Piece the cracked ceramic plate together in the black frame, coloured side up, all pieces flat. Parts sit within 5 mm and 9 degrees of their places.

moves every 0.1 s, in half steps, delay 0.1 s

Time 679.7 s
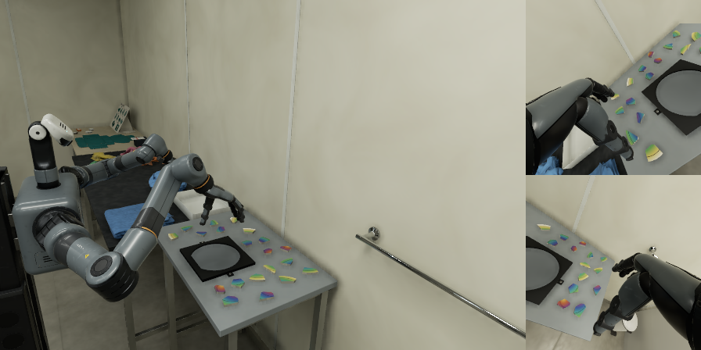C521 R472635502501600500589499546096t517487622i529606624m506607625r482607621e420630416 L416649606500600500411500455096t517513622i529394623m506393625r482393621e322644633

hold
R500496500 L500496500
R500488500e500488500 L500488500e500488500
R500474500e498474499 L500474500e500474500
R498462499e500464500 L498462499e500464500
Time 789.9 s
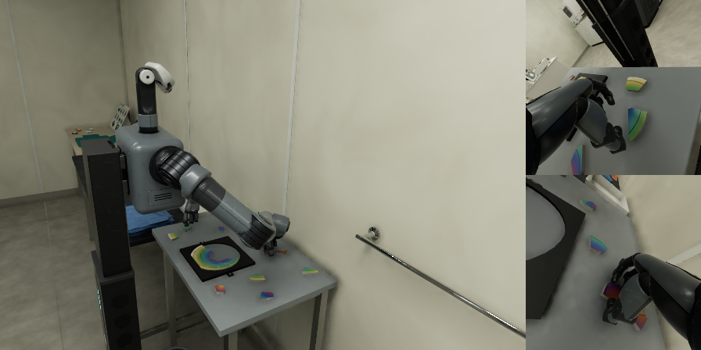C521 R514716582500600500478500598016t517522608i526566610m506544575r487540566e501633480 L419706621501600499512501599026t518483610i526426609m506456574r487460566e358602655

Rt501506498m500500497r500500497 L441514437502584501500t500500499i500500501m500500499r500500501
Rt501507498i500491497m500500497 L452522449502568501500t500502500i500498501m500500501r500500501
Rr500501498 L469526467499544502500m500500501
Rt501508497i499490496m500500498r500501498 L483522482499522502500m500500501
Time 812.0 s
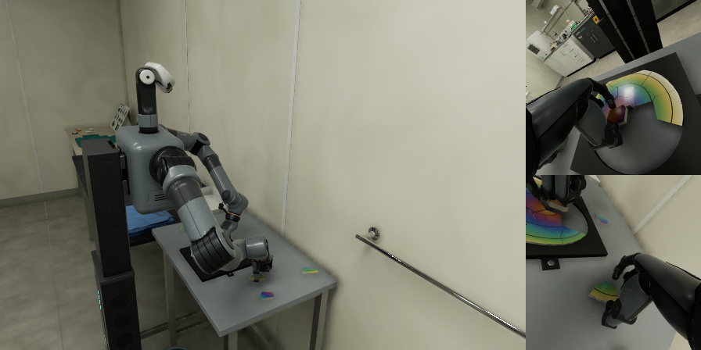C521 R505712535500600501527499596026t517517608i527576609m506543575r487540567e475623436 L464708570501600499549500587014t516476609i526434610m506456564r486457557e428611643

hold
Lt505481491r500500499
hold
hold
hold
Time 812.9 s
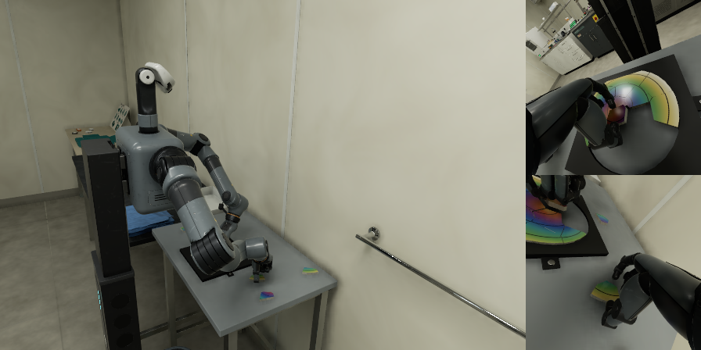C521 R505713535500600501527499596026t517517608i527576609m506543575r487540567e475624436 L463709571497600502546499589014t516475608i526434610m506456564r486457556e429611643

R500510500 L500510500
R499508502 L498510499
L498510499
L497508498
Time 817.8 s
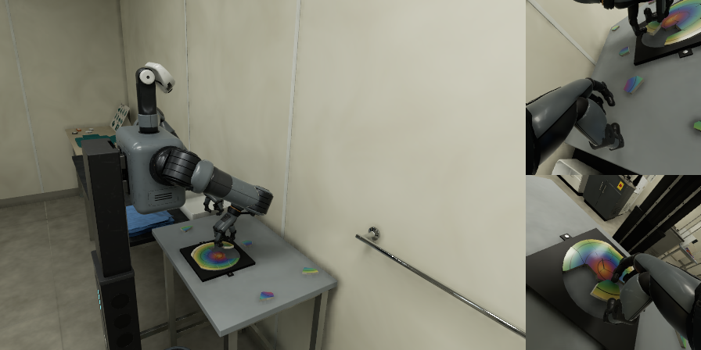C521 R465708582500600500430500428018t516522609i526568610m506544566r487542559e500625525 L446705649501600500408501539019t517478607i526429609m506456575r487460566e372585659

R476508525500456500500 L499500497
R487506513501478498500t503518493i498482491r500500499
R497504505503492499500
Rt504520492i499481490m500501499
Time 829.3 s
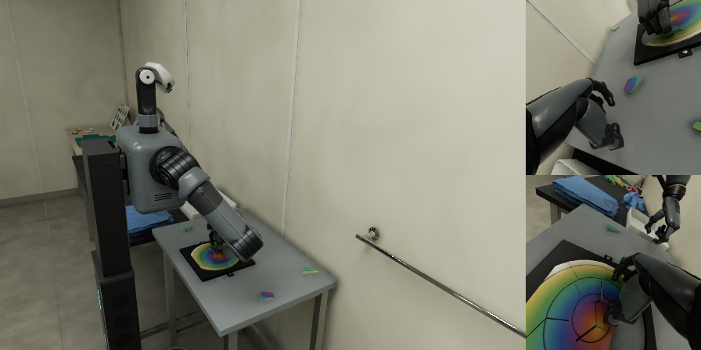C521 R456712580489599493462502592022t516520608i526571609m506545563r486543557e493642478 L446705649501600500408501539019t517478607i526429609m506456575r487460566e372585659

R496502502500498500500
R498502503500496500500
R498500503
hold
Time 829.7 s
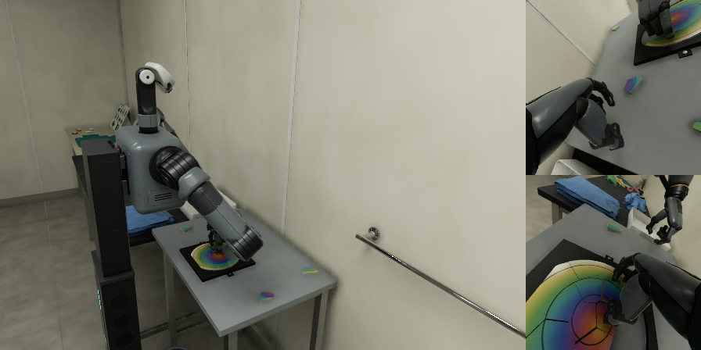C521 R455713581489599493460502592022t516520608i526571609m506545563r486543557e493642479 L446705649501600500408501539019t517478607i526429609m506456575r487460566e372585659

hold
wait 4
R500500500t503511497i499490496
R500502500t501500500i500499500
Rt500499500i500501500
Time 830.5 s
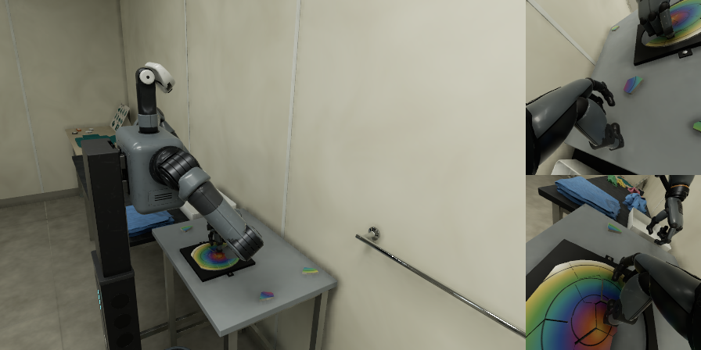C521 R455713581489599493460502592022t515520608i526571609m506545563r486543557e493642479 L446705649501600500408501539019t517478607i526429609m506456575r487460566e372585659

Rt500498500i500502500
Rt499497500i500503500
R500498500t500497500i501504500
R500492500t501495502i501508502m500499504r500499504
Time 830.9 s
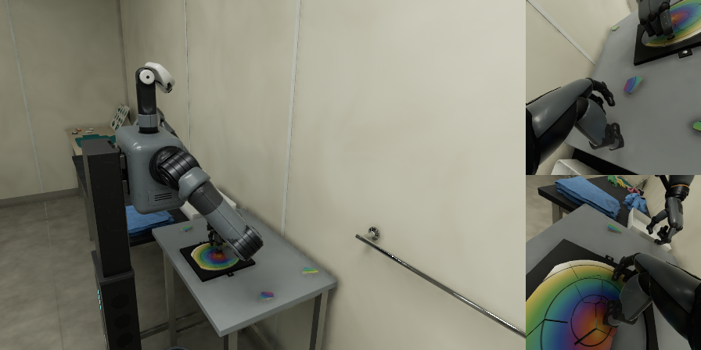C521 R455713581489599493460502592025t515518608i526573609m506545563r486543557e493642479 L446705649501600500408501539019t517478607i526429609m506456575r487460566e372585659

R501484498m500498507r500498506
R504480493500504500500t501497501i500503501m500499508r500498507
R511478488501512498500t501499500m500500506r500499505
R529482464501530498500m500500505r500500504
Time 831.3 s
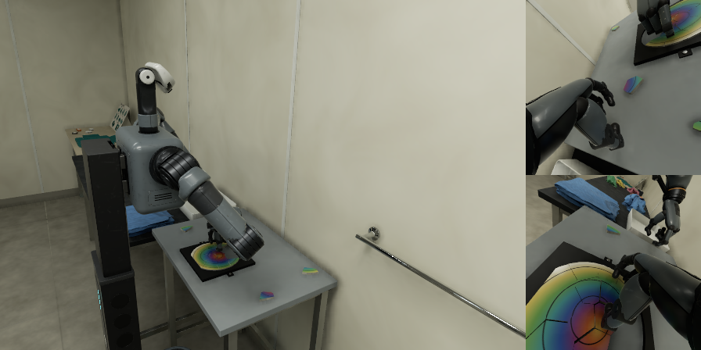C521 R456710580489599493461502592032t516513610i527580611m506543570r487541562e494641478 L446705649501600500408501539019t517478607i526429609m506456575r487460566e372585659

R547484440501548498500m500500503
R565490416502566497500
R577498402502580494500
R583502394500586493500
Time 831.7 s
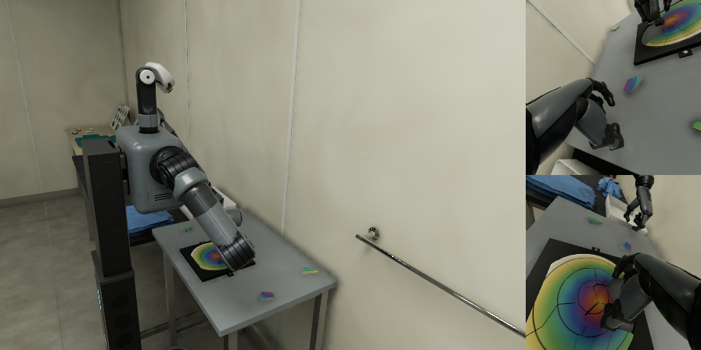C521 R465706570489599498493502600032t517513610i527580611m506543574r487541566e486640460 L446705649501600500408501539019t517478607i526429609m506456575r487460566e372585659

R583502394500588493500
R583502394497588493500
R583502394497588493500
R584502395497588493500
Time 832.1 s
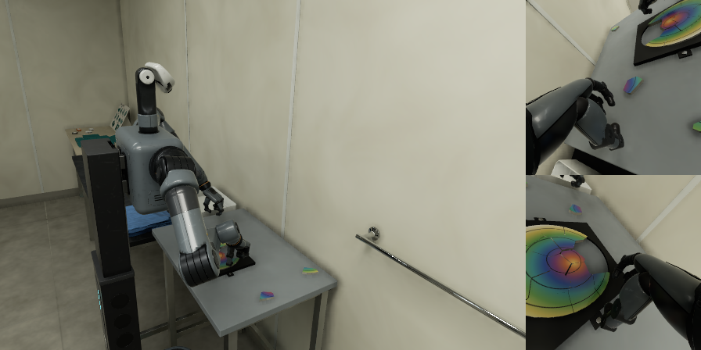C521 R482706548492600503553501585032t517513610i527580611m506544574r487541566e463637439 L446705649501600500408501539019t517478607i526429609m506456575r487460566e372585659

R583502394496590495500
R581502396494588494500e423516500
R579504399493586496500e442522514
R570512412495576497500e458528523
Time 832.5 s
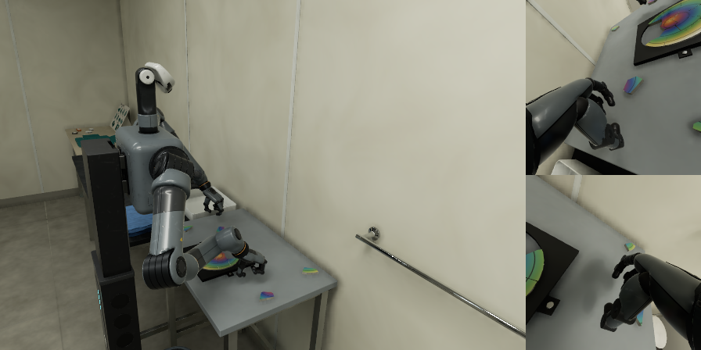C521 R500706526498600505593500536032t517513610i527580611m506544574r487541566e443638434 L446705649501600500408501539019t517478607i526429609m506456575r487460566e372585659

R556518429495562497500
R535522454497540498500
R518522476497520501500
R507514490497508501500
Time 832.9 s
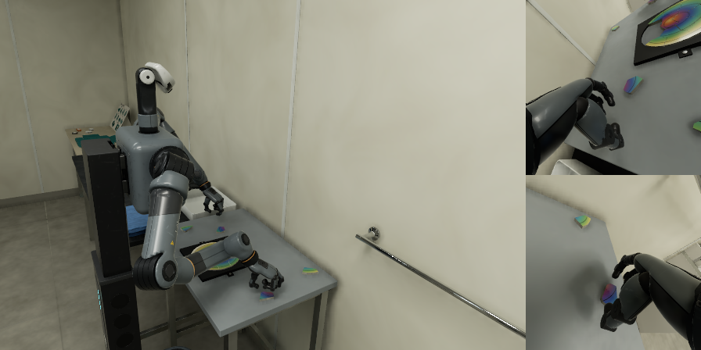C521 R512709511501600502600500492032t517513610i527580611m506544574r487541566e437643439 L446705649501600500408501539019t517478607i526429609m506456575r487460566e372585659

hold
hold
hold
hold
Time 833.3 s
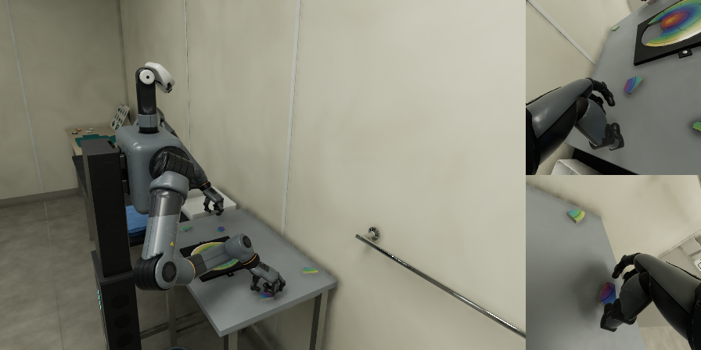C521 R513711510500600501599500489032t517513610i527580611m506544574r487541566e437644440 L446705649501600500408501539019t517478607i526429609m506456575r487460566e372585659

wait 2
R500506500
R502510501
R502514501
R500514500
R501512498
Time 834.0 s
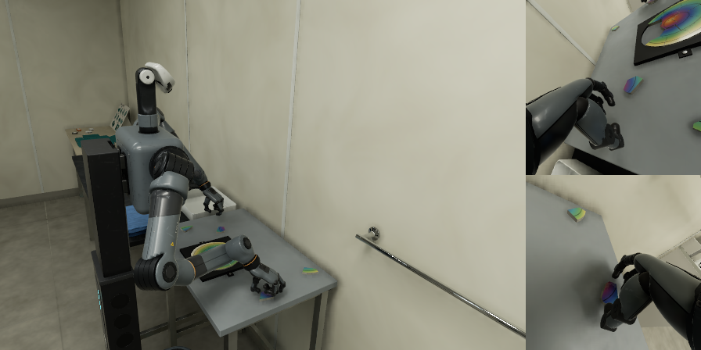C521 R513713510500600501599500489032t517513610i527580611m506544574r487541566e437645441 L446705649501600500408501539019t517478607i526429609m506456575r487460566e372585659

R500510500
hold
hold
hold
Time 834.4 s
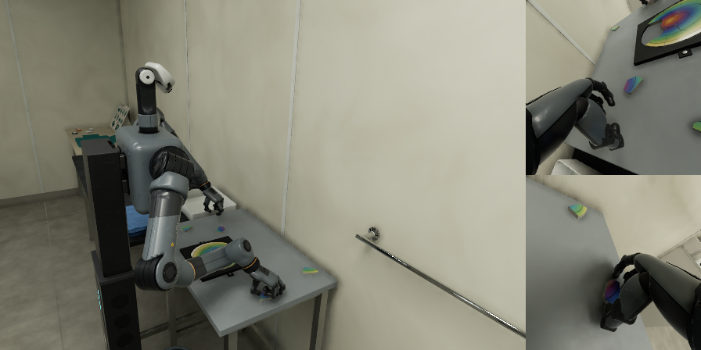C521 R513715510500600501599500489032t517513610i527580611m506544574r487541566e437645441 L446705649501600500408501539019t517478607i526429609m506456575r487460566e372585659

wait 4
R499502497t500505498i499495498 L499500497500504500500t500504500i500497500e484514499
L495502497500512500500e472526496
L487502494501530503500
Rt500499499i500498499 L482500491500546500500i500499500
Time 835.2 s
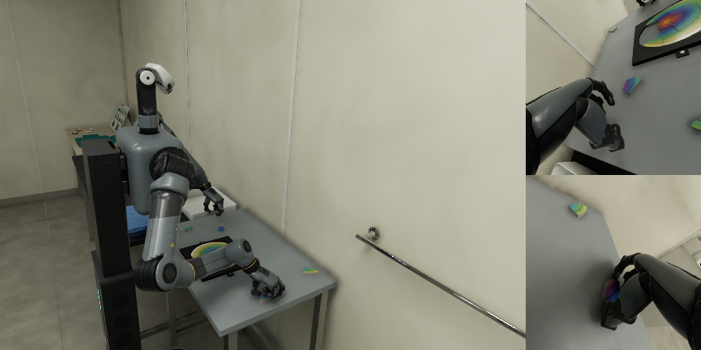C521 R513715510500600501599500489027t517516608i527576610m506544574r487541566e436645441 L446705648500600500410500543023t517481607i526426609m506456575r487460566e369588659

Rt501502499i500495498m500500499r500500499 L478500483498566499500
Ri500495499m500500498r500500498 L472500477500588500500
Rt501504500 L468502472500600500500
Rt500504499i499495499m500500498r500500498 L466502472499604502500e536520507
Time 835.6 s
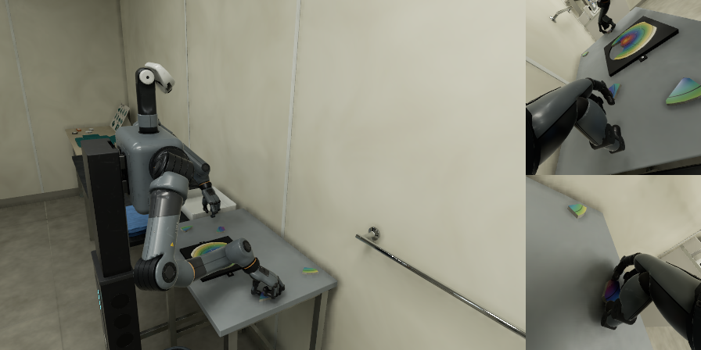C521 R513715510500600501599500489026t517517608i526574608m506544573r487541565e437645441 L441705645501600500439500579025t517482607i527426609m506456575r487460566e367593659

Rt500505499i499494499m500500498r500500498 L464502474501604503500e543518507
Rt500506498i499493498m500500498 L466502475502606501500e540520505
L464504474502606501500e538518504
Rt501507499i499492498m500500498r500500499 L464502471502606501500e541514503
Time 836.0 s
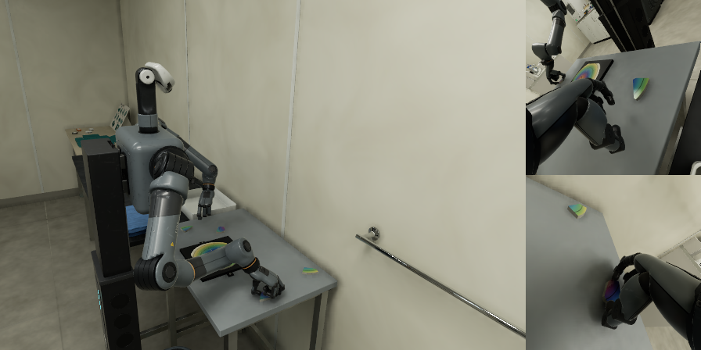C521 R513715510500600501599500489025t517517608i526574609m506544571r487541563e436645441 L433705639501600499511500599025t517482607i527425609m506456575r487460566e375598660

L466502472502606501500e539512502
Rt501508498i499490497r500500498 L464502474502606501500e533512501
R500496500t502509498m500500499 L464502474502604501500e529510500
R500488500 L464502474502604501500
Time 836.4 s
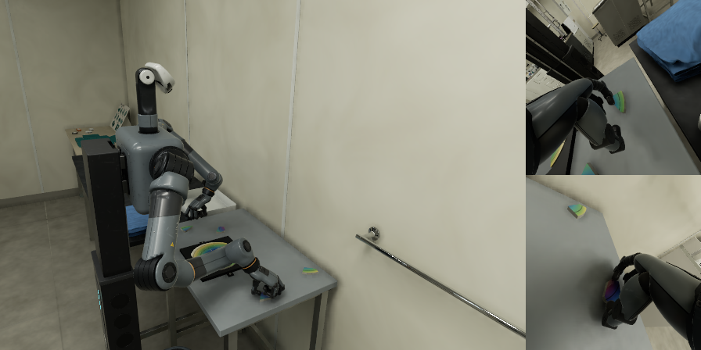C521 R513715510500600501599500489025t516517608i526574609m506544569r487541562e436645441 L425706634501600499577500563025t517482607i527425609m506456575r487460566e382601660

R498478503501498498500t502511497i499489496r500501499 L466506472503604499500
R494474508501492498500 L464510474503604499500e523512498
R483472525500476500500t502513497i499487496m500500499 L468514476503594499500e527514496
R469470547500454500500e528470473 L474520481501580498500
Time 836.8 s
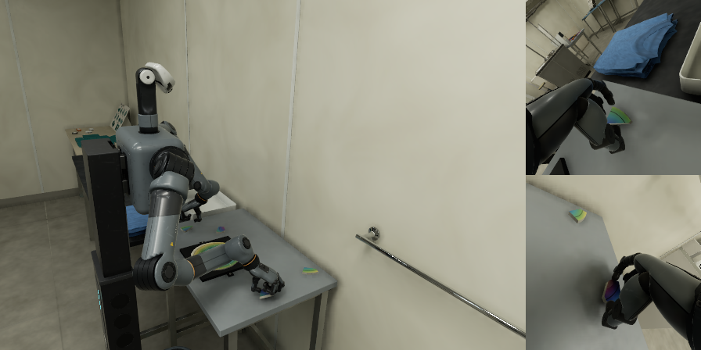C521 R513711510501600502600499491025t516517608i526574609m506544569r487542560e436644440 L418707628500600499600500492025t517482607i527425609m506456575r487460566e386603660

R455478571500432500500t503514496i499486494m500501498r500500499e545464468 L484522484500556500500
R443488589500414500500e564464476 L489520491500530500500
R436496599499404502500t503515496i499485494r500500499 L495514497500512500500
R434498603499400502500 L498506499500504500500
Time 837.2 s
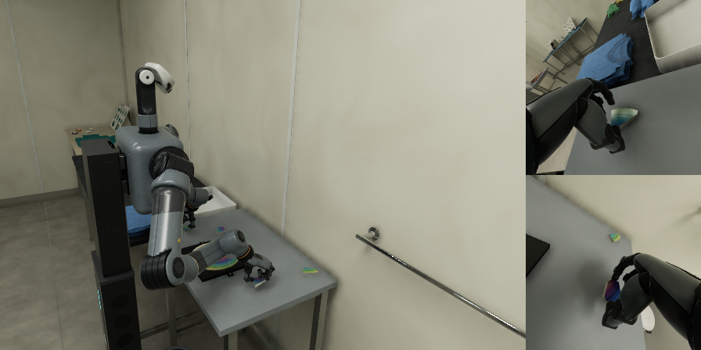C521 R505707522501600501596499528025t516517608i526573610m506544567r487542560e445637434 L414711625500600499588500452025t517482607i527425609m506456575r487460566e389607659

R433498604502398501500t503516495i499484493m500500499r500500499
R432498602502398501500
R432500602502400501500t503518495i498483493m500500499r500501499
R434498603501400503500i498482492m500500499r500501499
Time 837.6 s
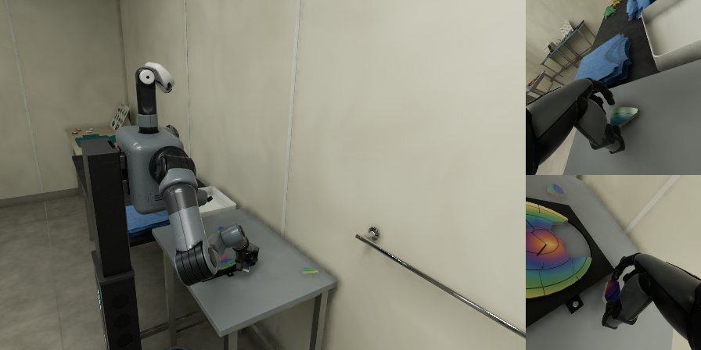C521 R489707546500600501544499590025t516517608i526573610m506545566r487542559e467634438 L413712625500600500586500449025t517482607i527425609m506456575r487460566e389607659

R440500594501410503500t504519494m500500499
R447502580501424503500e604480600
R461506556501444503500t504520494i498481491m500500499r500500499
R479506532502468501500
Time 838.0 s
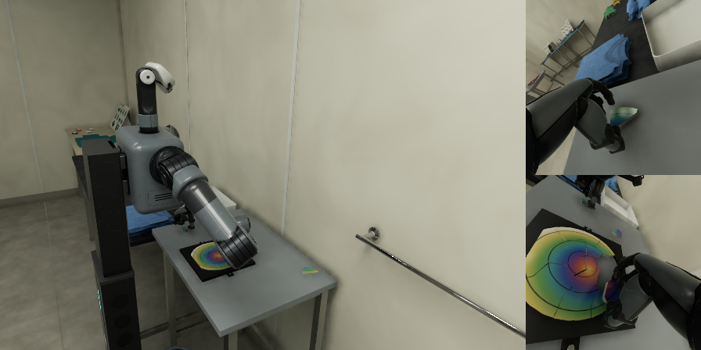C521 R476708564500600501481499598025t516517608i526574610m506545565r486543558e492631457 L413712625500600500586500449025t517482607i527425609m506456575r487460566e389607659

R491506513502486501500
R495502504
hold
hold
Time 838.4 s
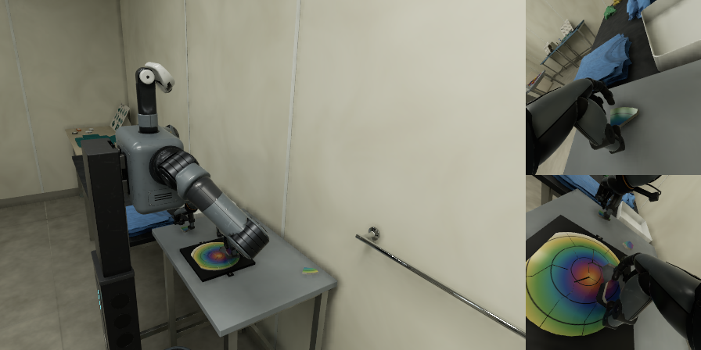C521 R473709569499600501466499594025t515517608i526573610m506545564r486543557e497630464 L413712625500600500586500449025t517482607i527425609m506456575r487460566e389607659

hold
hold
hold
R500502500499504502500 L499504502
